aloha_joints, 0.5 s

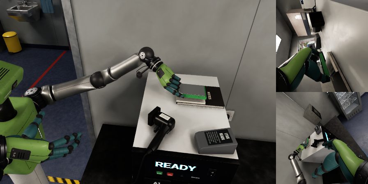R joints 107 62 -34 102 104 -90 115, 414 -245 1540, 24 95 -21, 88 -30 -37, 96, tips 15 -12 123, 21 106 124, 4 106 125, -13 107 122, -28 104 102. L joints 99 19 -46 46 81 -67 -87, 793 155 1384, 84 1 -54, -2 100 -1, 56, tips 14 1 125, 15 -95 126, 6 -45 63, -10 -43 55, -22 -42 51. Camera 652 -642 1961, -5 80 -60, 100 6 0
[1.724, 0.339, -0.805, 0.802, 1.410, -1.161, -1.517, 0.58, 0.014, 0.001, 0.125, 0.015, -0.095, 0.126, 0.006, -0.045, 0.063, -0.010, -0.043, 0.055, -0.022, -0.042, 0.051, 1.862, 1.076, -0.595, 1.774, 1.807, -1.568, 2.015, 1.00, 0.015, -0.012, 0.123, 0.021, 0.106, 0.124, 0.004, 0.106, 0.125, -0.013, 0.107, 0.122, -0.028, 0.104, 0.102]

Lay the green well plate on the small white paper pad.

[1.663, 0.365, -0.803, 0.874, 1.398, -1.135, -1.496, 0.42, 0.015, -0.024, 0.125, 0.016, -0.067, 0.126, 0.006, -0.045, 0.063, -0.011, -0.043, 0.055, -0.022, -0.042, 0.051, 1.861, 1.076, -0.595, 1.774, 1.807, -1.568, 2.015, 1.00, 0.015, -0.012, 0.123, 0.021, 0.106, 0.124, 0.004, 0.106, 0.125, -0.013, 0.107, 0.122, -0.028, 0.104, 0.102]
